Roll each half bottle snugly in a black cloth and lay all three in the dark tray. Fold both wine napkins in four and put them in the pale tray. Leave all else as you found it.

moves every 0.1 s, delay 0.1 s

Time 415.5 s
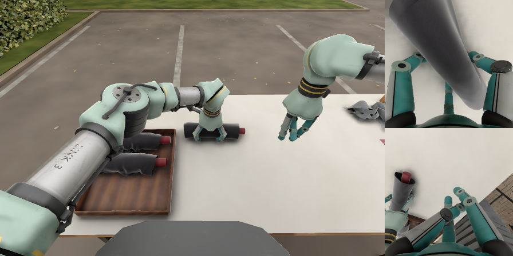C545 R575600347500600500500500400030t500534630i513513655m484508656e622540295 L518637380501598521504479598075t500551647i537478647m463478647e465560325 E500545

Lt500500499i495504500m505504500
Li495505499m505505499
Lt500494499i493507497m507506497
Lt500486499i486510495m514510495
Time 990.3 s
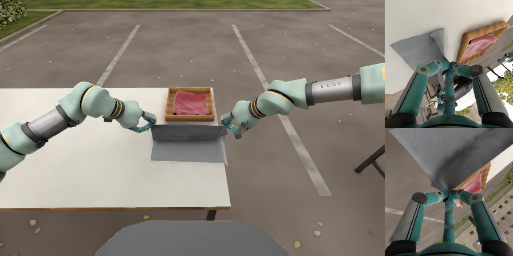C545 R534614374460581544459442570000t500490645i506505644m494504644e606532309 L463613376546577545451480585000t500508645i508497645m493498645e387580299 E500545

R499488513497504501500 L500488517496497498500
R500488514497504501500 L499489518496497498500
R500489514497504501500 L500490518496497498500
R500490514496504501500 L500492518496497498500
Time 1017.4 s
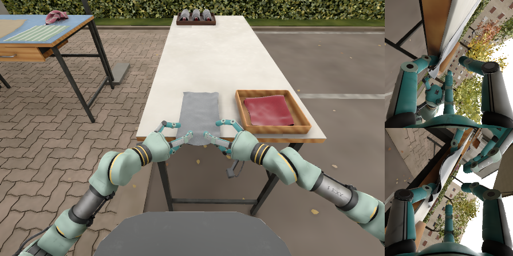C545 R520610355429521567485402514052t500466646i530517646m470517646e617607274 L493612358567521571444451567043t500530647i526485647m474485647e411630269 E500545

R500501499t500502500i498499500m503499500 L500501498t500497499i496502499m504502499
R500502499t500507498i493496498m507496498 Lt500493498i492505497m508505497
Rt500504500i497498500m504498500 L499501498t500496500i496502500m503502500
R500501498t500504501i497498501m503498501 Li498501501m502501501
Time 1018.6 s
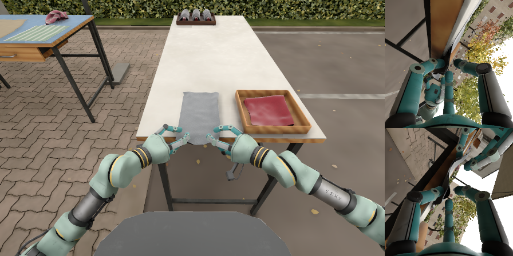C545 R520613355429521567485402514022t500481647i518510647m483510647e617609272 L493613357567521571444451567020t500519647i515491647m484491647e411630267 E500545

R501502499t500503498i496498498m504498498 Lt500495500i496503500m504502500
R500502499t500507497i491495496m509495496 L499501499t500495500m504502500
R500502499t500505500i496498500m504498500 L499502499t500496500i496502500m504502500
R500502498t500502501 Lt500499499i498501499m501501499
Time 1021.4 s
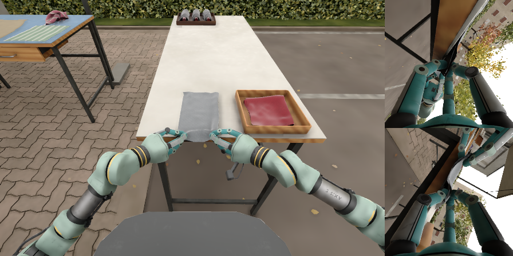C545 R521612355430524568491404525000t500492648i505506648m494506648e617609273 L492613357569524569442461572000t500505648i511494646m495496648e410629269 E500545

R500486502490503505500 L499486501490500495500
R500485502490504505500 L499485501490500495500
R499484501489504505500 L499485501490500495500
R499483501489503503500 L499483501489500496500
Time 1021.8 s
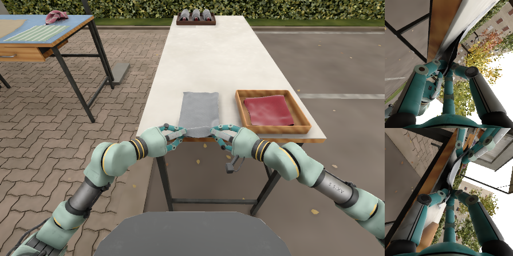C545 R521608356432528567499407538000t500492648i505506648m495507648e616607276 L492608358570528565440475576000t500505648i511494646m495496648e410627274 E500545

R500483501489502502500 L500483501488500498500
R500481501488501501500 L500481500488500500500
R500480501488501500500 L500480500488499501500
R500478501488501499500 L499479500488499501500
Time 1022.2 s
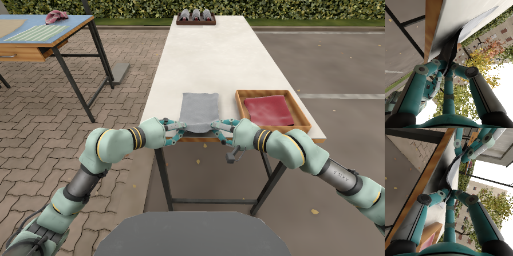C545 R521602357433537564501414551000t500492648i505506648m495506648e616601282 L492602358570537561439487578000t500505648i511494646m495496648e410622283 E500545

R499478501488501499500 L499478501488499501500
R499477501488501499500 L499477501488500501500
R499477501488500500500 L500477500488500501500
R500476500488500500500 L500477500488499501500
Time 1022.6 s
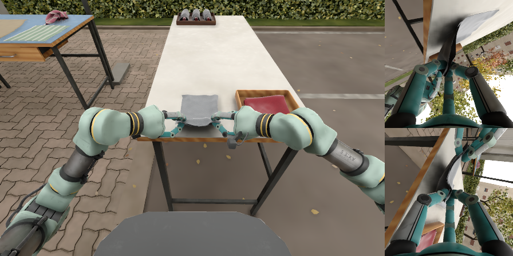C545 R521594357434547558501423563000t500492648i505506648m495506648e616592290 L492595359570546555439499579000t500505648i511494646m495496648e409613293 E500545

R500476500488501499500 L500477500488499501500
R500476500488501499500 L500477500488499501500
R499477500488501499500 L500477499488499501500
R499477499488501499500e492479518 L500477498488499502500
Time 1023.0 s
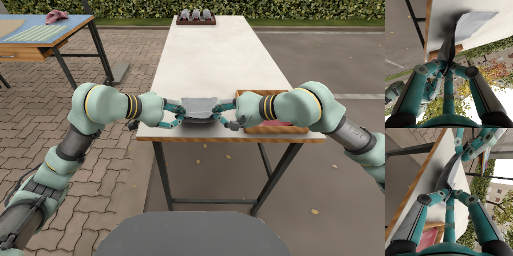C545 R521586357434556551501433575000t500492648i505506648m495506648e615583297 L492587359568555548437510577000t500505648i511494646m495496648e410603302 E500545

R499477498488501498500e491479518 L500477497489499502500
R499476497489501498500 L500476496489499503500
R499476496489501498500 L499476495489499503500
R499476495488502498500 L499476494488499503500
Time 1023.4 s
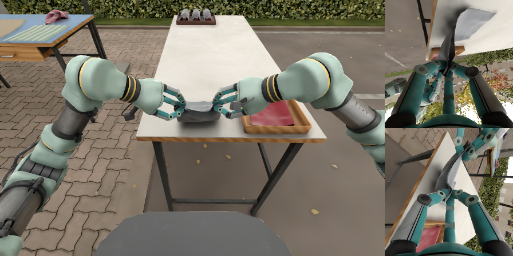C545 R521579357436564543501445583000t500492648i505506648m495506648e612575303 L492579358565564541436519574000t500505648i511494646m495496648e411592310 E500545

R500477495488502498500 L500477494488499502500
R499477495489501498500 L500477494489499502500
R499477495489501498500 L500478493489499502500
R499477494490501498500 L500478493490499502500
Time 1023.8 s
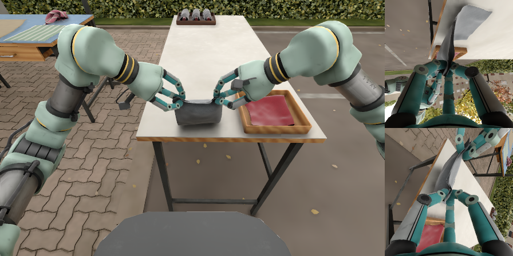C545 R521571355439571534502458591000t500492648i505506648m495506648e610566307 L492572355563571532434527570000t500505648i511494646m495496648e412581315 E500545

R499478493491501498500 L500478492491499502500
R499479491492501498500 L500478491492499502500
R500479490493501498500 L500479490493499502500
R500481490493500499500 L500482491494500502500
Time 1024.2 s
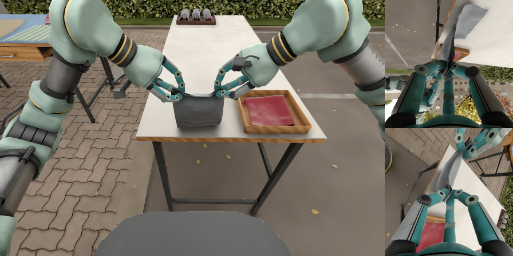C545 R521564352441576527502468595000t500492648i505506648m495506648e607558310 L492564352561576525432533566000t500505648i511494646m495496648e413572319 E500545

R499484491494500499500 L499484492494500501500
R499488493496500499500 L499487493
R499491495497500499500 L500491494497500500500
L500494496
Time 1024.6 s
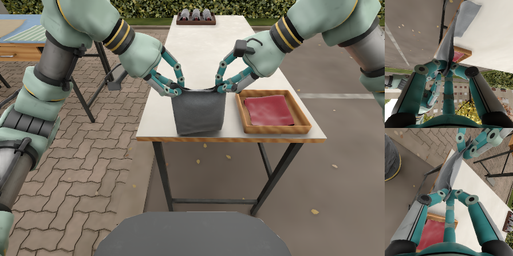C545 R520559350442578522502474596000t500492648i505506648m495506648e606553311 L492560350560577520432536564000t500505648i511494646m495496648e414567320 E500545

R500496498 L500497498499500501500
hold
hold
hold
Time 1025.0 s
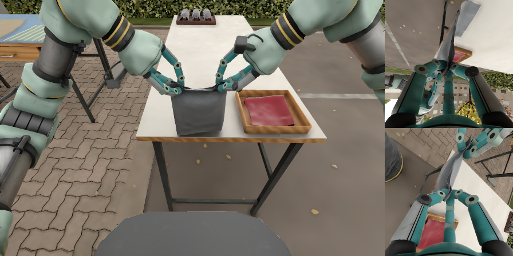C545 R520558349442578522502474597000t500492648i505506648m495506648e606552311 L492560350559578520432536563000t500505648i511494646m495496648e414566320 E500545

hold
L499498499
R500494499e497499502 L500494499e501497500
R500487499e497492502 L500487499e501490500
R499479499e498482501 L500478499e501481500
R499473498e499474501 L499472498e500475500
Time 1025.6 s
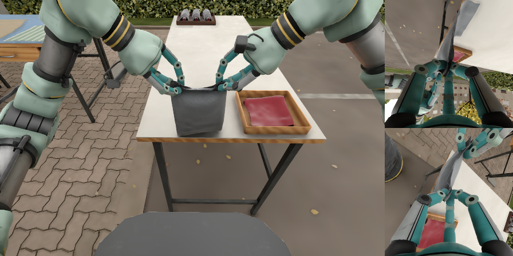C545 R521558349442578522502474597000t500492648i505506648m495506648e605552311 L492559350559578520432536563000t500505648i511494646m495496648e415565320 E500545

R500467498e498470501 L499466498e500470501
R500470498e498473501 L500470498e500473501
R500477499e498479501 L500477499e500479500
R500478499e499480501 L500479499e501480500
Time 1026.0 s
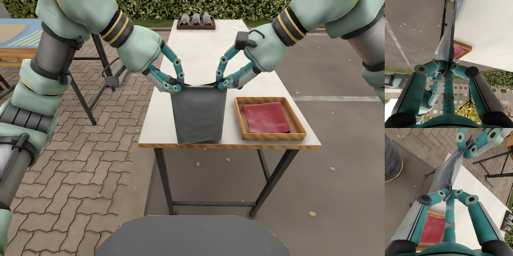C545 R521556349442578522502474597000t500492648i505506648m495506648e605550311 L492557350559578520432536563000t500505648i511494646m495496648e415563321 E500545

R500476499e499478501 L500477499e500479500
R499478499e499480501 L500478499e500481500
R499479499e499481501 L499479499e500482500
R500479499e499482501 L499479499e500482500
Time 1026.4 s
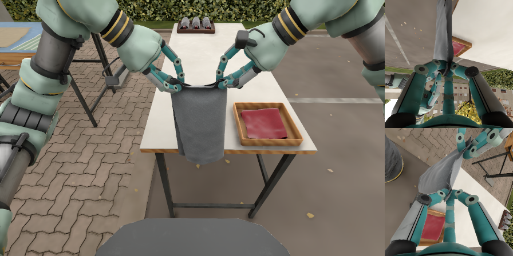C545 R520556349442578522502474597000t500492648i505506648m495506648e605550311 L492557350559578520432536563000t500505648i511494646m495496648e415563320 E500545

R500480498e499482501 L500480499e500482500
R500481498e499483501 L500481498e501482500
R500481499e499482500 L500481498e500483499
R500483499e500483500 L499483498e500485498
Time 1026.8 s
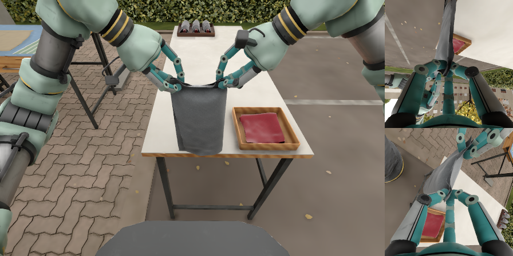C545 R521557349442578522502474597000t500492648i505506648m495506648e605551311 L492558350559578520432536563000t500505648i511494646m495496648e415563320 E500545

L500489499e500491499
R499496498
hold
hold
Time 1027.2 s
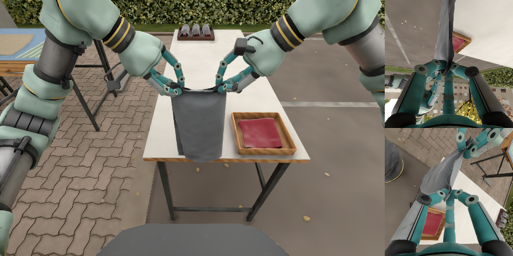C545 R520559349442578522502474597000t500492648i505506648m495506648e606554311 L492560350559578520432536563000t500505648i511494646m495496648e414566320 E500545

hold
hold
hold
hold
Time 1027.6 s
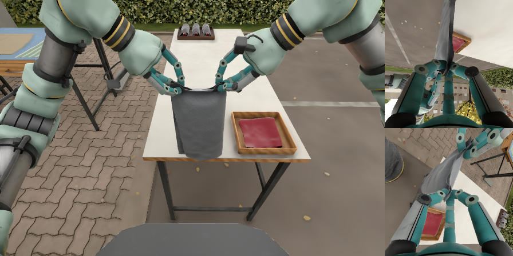C545 R520559349442578522502474597000t500492648i505506648m495506648e605553311 L492560350559578520432536563000t500505648i511494646m495496648e415566320 E500545

hold
hold
hold
hold
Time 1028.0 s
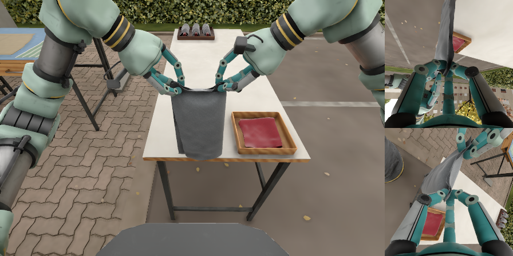C545 R520559349442578522502474597000t500492648i505506648m495506648e605553311 L492560350559578520432536563000t500505648i511494646m495496648e415566320 E500545

hold
hold
B501497500
B504489500
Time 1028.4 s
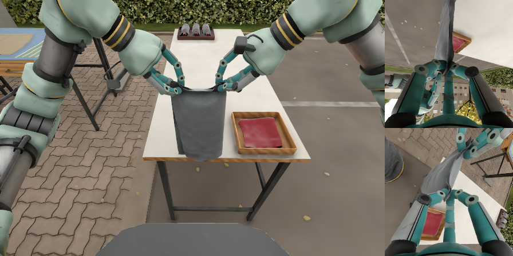C545 R520559349442578522502474597000t500492648i505506648m495506648e606553311 L492560350559578520432536563000t500505648i511494646m495496648e415566320 E500545

L501499499 B507479500
B511468499
B515457498
B518449498
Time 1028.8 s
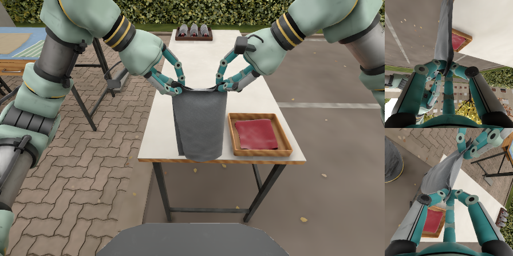C545 R521558350442579522502474597000t500492648i505506648m495506648e611554312 L493560350560578520432536563000t500505648i511494646m495496648e420566322 E500545

B520443498
B521439498
B521437498
B521438498
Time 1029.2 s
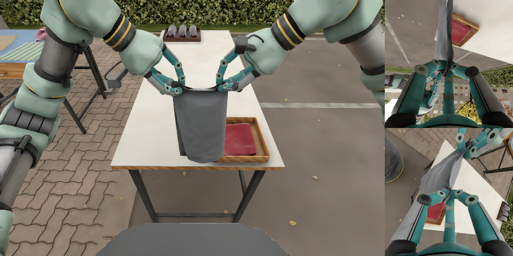C545 R520559349442578522502474597000t500492648i505506648m495506648e609553312 L492560350559578520432536563000t500505648i511494646m495496648e418566321 E500545

B521441498
B519446498
B516452498
B513460498
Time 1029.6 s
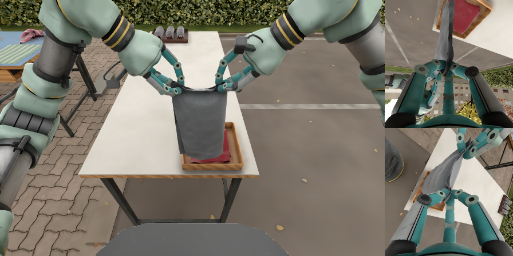C545 R520559349442578522502474597000t500492648i505506648m495506648e607553311 L492560349559578519431536563000t500505648i511494646m495496648e416566320 E500545

B510471499
B506482499
hold
L495498498500500499500
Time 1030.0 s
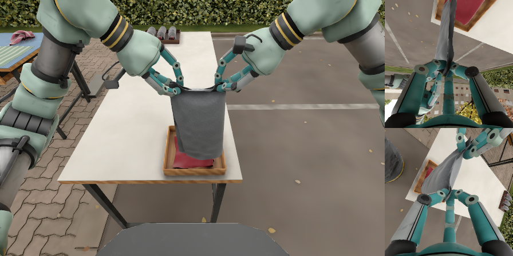C545 R519559349442578522502474597000t500492648i505506648m495506648e603553311 L491560349559578520431536563000t500505648i511494646m495496648e412566319 E500545

hold
hold
hold
hold
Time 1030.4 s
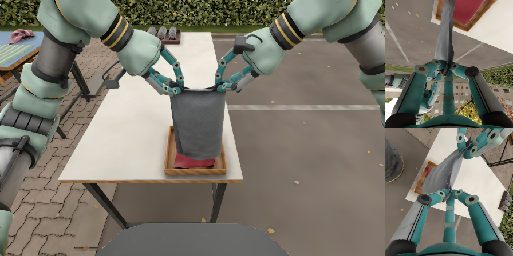C545 R521558349442578522502474597000t500492648i505506648m495506648e606553311 L492559350560578519432537563000t500505648i511494646m495496648e415566320 E500545

L502499499
hold
hold
hold
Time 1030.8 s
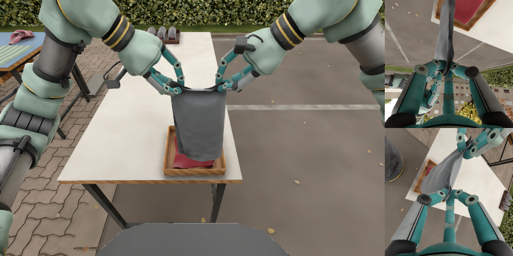C545 R520559349442578522502474597000t500492648i505506648m495506648e605553311 L492559350560578519432536563000t500505648i511494646m495496648e414566320 E500545

hold
hold
hold
hold
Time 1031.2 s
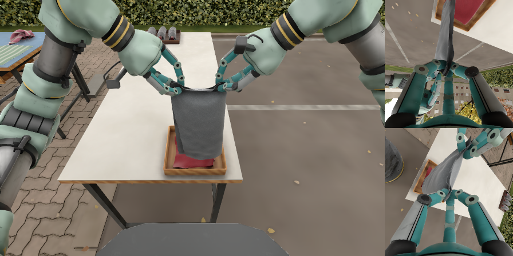C545 R520559349442578522502474597000t500492648i505506648m495506648e605553311 L492559350560578519432536563000t500505648i511494646m495496648e414566320 E500545

hold
hold
hold
hold
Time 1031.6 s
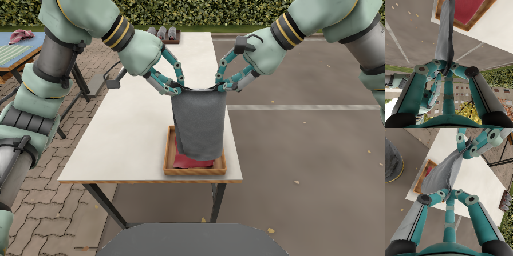C545 R520559349442578522502474597000t500492648i505506648m495506648e605553311 L492560350560578519432536563000t500505648i511494646m495496648e414566320 E500545

hold
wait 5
R499500498 L499500498
R498502498 L497501498
R496505498 L496504497500499500500
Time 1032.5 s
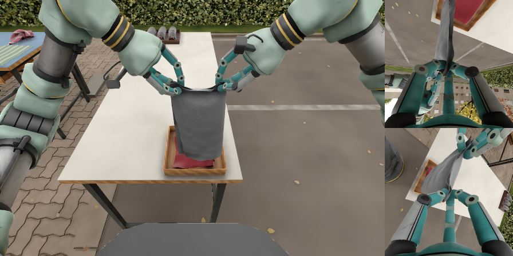C545 R520559349442578522502474597000t500492648i505506648m495506648e605554311 L492560350560578519432536563000t500505648i511494646m495496648e414566320 E500545

R494507498500499500500 L495506497
R494509498 L494508497500499500500
R494511498 L493509497500499500500
R495512498 L495511498
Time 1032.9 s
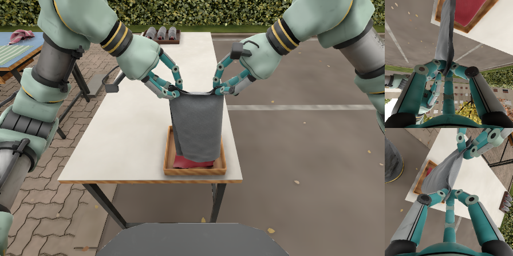C545 R519562349442578521501474597000t500492648i505506648m495506648e605556312 L490562349559578520431536563000t500505648i511494646m495496648e412569318 E500545

R496513498 L496512498
R498514498 L498513498
R499514499 L498514498
R499513499 L499514499
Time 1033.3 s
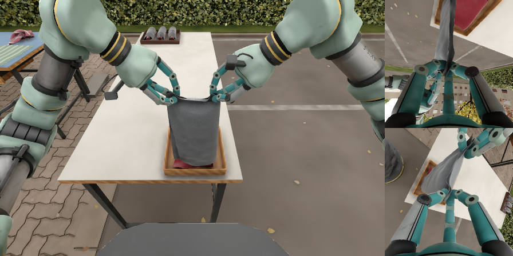C545 R517567349442578521501474597000t500492648i505506648m495506648e605560311 L489567349559578520431536562000t500505648i511494646m495496648e411573317 E500545

R499512500 L499512501
R499509505 L500509505
R500507509 L500507509
R500506512 L500506512
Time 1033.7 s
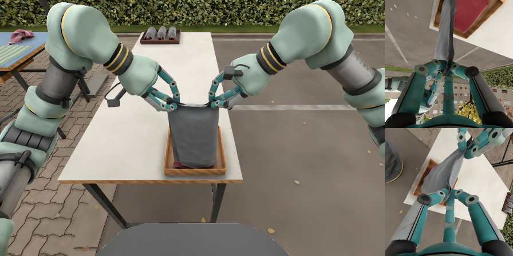C545 R517572350442578521501474597000t500492648i505506648m495506648e605562311 L488572350559578520431536562000t500505648i511494646m495496648e410576316 E500545

R500506513 L499506513
R500506513 L500506513
R500505513 L500505513
R500504512 L500505512
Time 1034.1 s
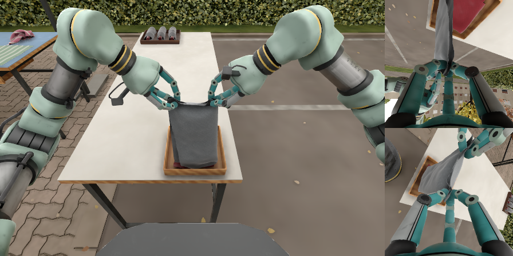C545 R517574355442578521501474597000t500492648i505506648m495506648e604563311 L488575355559578520431537562000t500505648i511494646m495496648e411577316 E500545

R500504512 L499505512
R500505512 L500505512
R500506512 L500505512
R500505510e493507503 L500505510
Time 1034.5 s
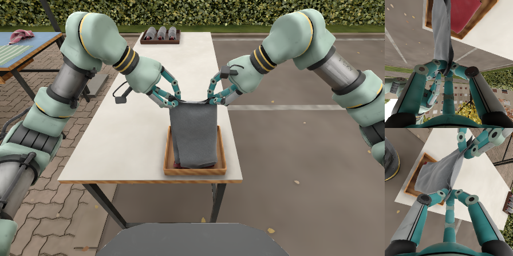C545 R517577360442578521501474597000t500492648i505506648m495506648e602564312 L488577360559578520431537562000t500505648i511494646m495496648e412577316 E500545

R500504508 L500504508501499500500
R499502506 L500503505
R499502504 L500502504
hold
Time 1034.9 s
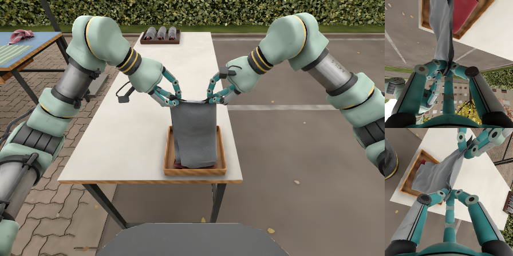C545 R517579363442578521501474597000t500492648i505506648m495506648e601565313 L488579363559578521430536562000t500505648i511494646m495496648e413578316 E500545

hold
hold
hold
hold
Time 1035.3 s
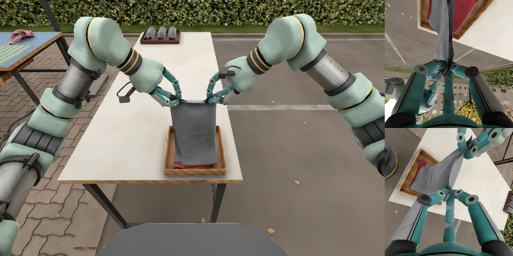C545 R517579364442578521501474597000t500492648i505506648m495506648e601565313 L489579364559578521430536562000t500505648i511494646m495496648e413578316 E500545

hold
hold
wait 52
R500500500 L500500500
R500502502 L500502502
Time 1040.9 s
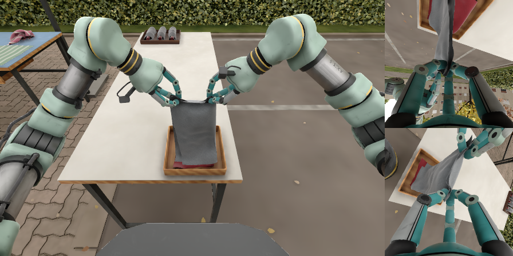C545 R517579364442578521501474597000t500492648i505506648m495506648e601565313 L489579364559578521430536562000t500505648i511494646m495496648e413578316 E500545

R500505504 L500504504499500500500
R500507506 L499506505
R500509508500499501500 L499509507
R500510509 L500511509
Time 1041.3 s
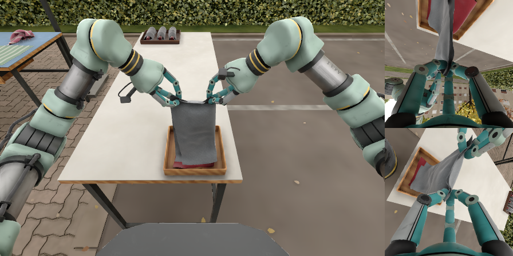C545 R517581366442578521501474597000t500492648i505506648m495506648e600567313 L488581366559578520430537562000t500505648i511494646m495496648e413579316 E500545

R500512510 L500512510
R500512510 L500512511
R500512511 L500512510
R500512511 L500512510e509506502
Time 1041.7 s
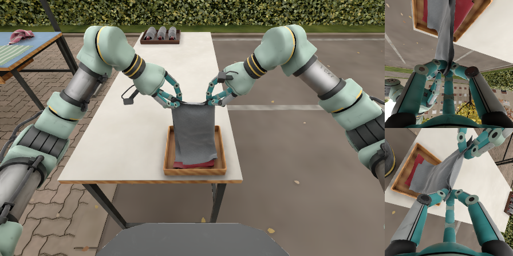C545 R517586370441578521500475597000t500492648i505506648m495506648e598569313 L488586370559578520430537562000t500505648i511494646m495496648e415581316 E500545

R500512511 L500512510e509507501
R501512510 L500512510
R501512510 L500511511
R500512510 L500512511
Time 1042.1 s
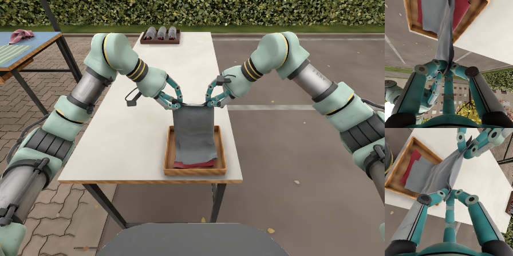C545 R517591374441578521500474597000t500492648i505506648m495506648e597571314 L489591374559578520430537562000t500505648i511494646m495496648e417583316 E500545

R500512510 L500512510
R500512510 L500512510
R500512511 L500512510
R500512511 L501512511
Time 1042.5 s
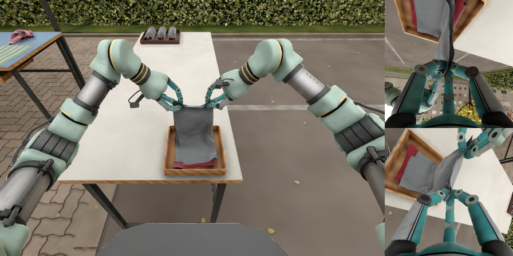C545 R518596379441578520500475597000t500492648i505506648m495506648e594573315 L489596379559578520430537562000t500505648i511494646m495496648e419584316 E500545

R500512511 L500512510
R500512510 L500512511
R500512510 L500512510
R500512510 L500512510
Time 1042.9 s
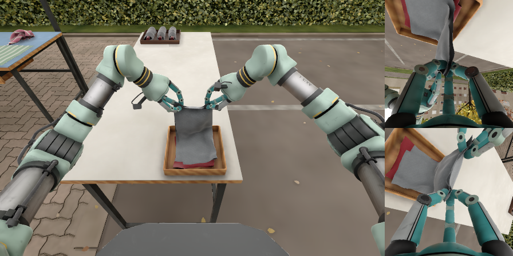C545 R518601383441578521500474597000t500492648i505506648m495506648e592574315 L489601383559578520430537562000t500505648i511494646m495496648e421585317 E500545

R499512510 L500512510
R499511510e490498505 L499511510
R499510509e493492505 L500510509
R500508508e496486505 L500508507
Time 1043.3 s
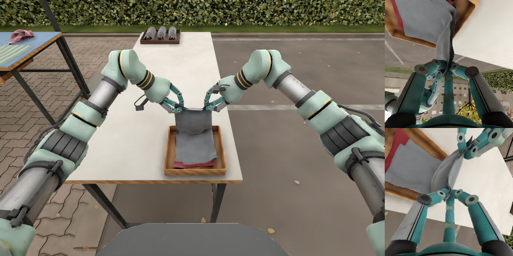C545 R517606387441578520500475597000t500492648i505506648m495506648e589574317 L489606387559578520430537562000t500505648i511494646m495496648e424586317 E500545

R500505506e497486504 L500506505
R501503504e498487503 L499504504
hold
L500499500
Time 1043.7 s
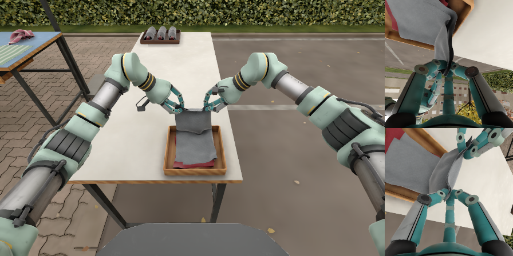C545 R517608390441578521500474597000t500492648i505506648m495506648e590569318 L489609390559578520430537562000t500505648i511494646m495496648e425586317 E500545

hold
R500499498
hold
hold
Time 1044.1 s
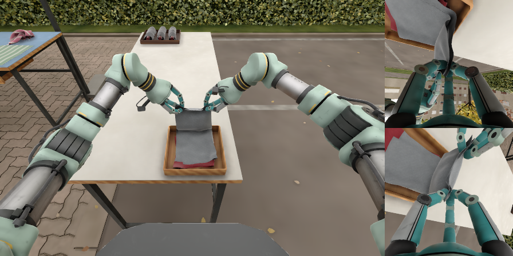C545 R518608390441578521500474597000t500492648i505506648m495506648e590569318 L489609390559578520430537562000t500505648i511494646m495496648e425586317 E500545

hold
hold
L499498498
hold
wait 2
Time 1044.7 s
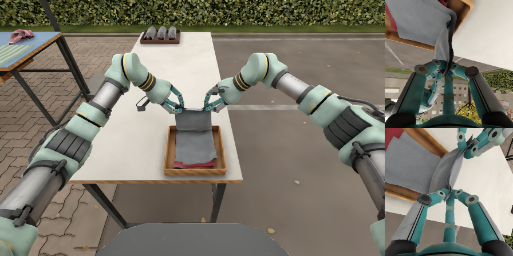C545 R518608390441578521500474597000t500492648i506506648m495506648e590569318 L489608390559578520430537562000t500505648i511494646m495496648e425586317 E500545

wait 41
R500499496501500500500 L500499497
R500499494 L500499494
R500499491501500499500 L500500491501500501500
R500499489501500499500 L500500489
